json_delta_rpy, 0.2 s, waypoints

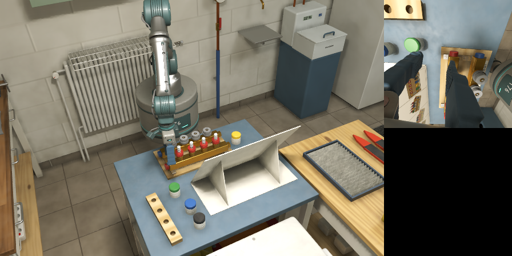R 511 -168 992, -2 -2 -100, -98 19 2, 53. Base. Camera 1544 -451 1973, -73 28 -63, 39 92 -5

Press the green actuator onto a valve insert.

{"arm": {"position": {"x": 51.2, "y": -15.2, "z": -17.6}, "rotation": {"roll": 0.6, "pitch": -0.9, "yaw": 7.0}}}
